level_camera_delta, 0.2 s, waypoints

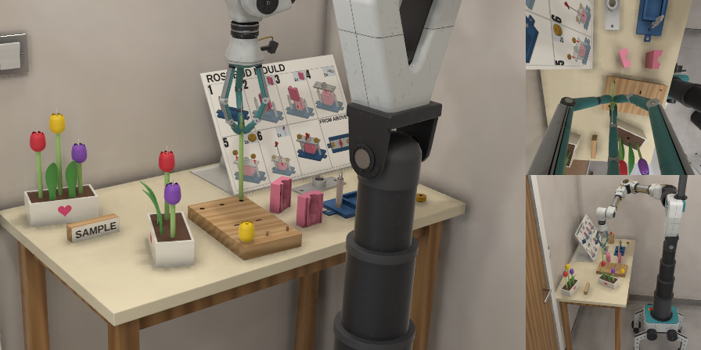R -23 584 1819, 0 100 0, 20 0 -98, 5, tips 0 -10 199, 6 3 199, -9 5 199. Camera 785, 1 36 93, 100 -4 0

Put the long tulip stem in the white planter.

R494466490500504500495t500507497i490495496m511493495
